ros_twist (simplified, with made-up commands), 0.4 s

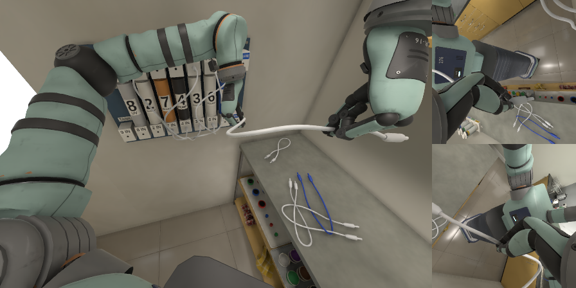R 302 -72 1376, 30 24 -92, -92 -19 -35, 0, tips 9 35 104, 15 38 104, 6 38 53. L 444 86 1276, 40 -41 -82, 88 -7 46, 2, tips 12 -31 105, 17 -47 106, 4 -44 106. Base. Head 20 40. Camera 87 29 1503, 70 26 -66, 34 -94 -1

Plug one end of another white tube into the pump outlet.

right_twist: {linear: {x: -0.052, y: 0.120, z: -0.058}, angular: {x: 0.40, y: 0.22, z: -0.78}}
right_gripper: {position: 0.000}
right_thumb: {thumb_x: 0.000, thumb_y: 0.000, thumb_z: 0.000}
right_index: {index_x: 0.000, index_y: 0.000, index_z: 0.000}
right_middle: {middle_x: 0.000, middle_y: 0.000, middle_z: 0.000}
left_twist: {linear: {x: 0.004, y: 0.173, z: 0.111}, angular: {x: 0.41, y: -0.55, z: -0.06}}
left_gripper: {position: 0.000}
left_thumb: {thumb_x: 0.000, thumb_y: 0.000, thumb_z: 0.000}
left_index: {index_x: 0.000, index_y: 0.000, index_z: 0.000}
left_middle: {middle_x: 0.000, middle_y: 0.000, middle_z: 0.000}
cmd_vel: {linear: {x: 0.000, y: 0.000}, angular: {z: 0.000}}
head: {pan: 0.00, tilt: 0.00}
